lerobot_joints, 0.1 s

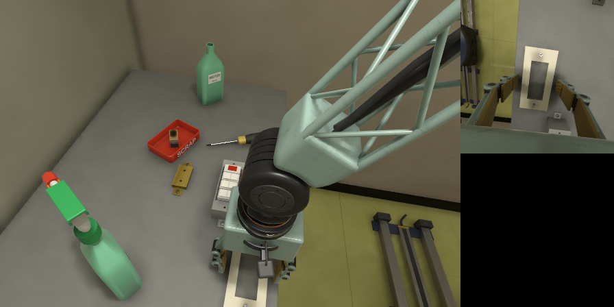R joints 5 61 92 0 26 85, 866 -73 27, 0 0 -100, 100 0 0, 108. Torso joints 205. Base. Camera 904 151 631, 7 -67 -74, -98 -17 5
{"j1.pos": 5.0, "j2.pos": 61.2, "j3.pos": 92.4, "j4.pos": 0.0, "j5.pos": 26.5, "j6.pos": 85.1, "grip.pos": 61, "t1.pos": 204.6, "forward.pos": 0.0, "left.pos": 0.0, "turn_left.pos": 0.0}

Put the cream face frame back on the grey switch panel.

{"j1.pos": 5.0, "j2.pos": 61.3, "j3.pos": 92.6, "j4.pos": 0.0, "j5.pos": 26.0, "j6.pos": 85.1, "grip.pos": 61, "t1.pos": 204.7, "forward.pos": 0.0, "left.pos": -0.2, "turn_left.pos": 0.0}
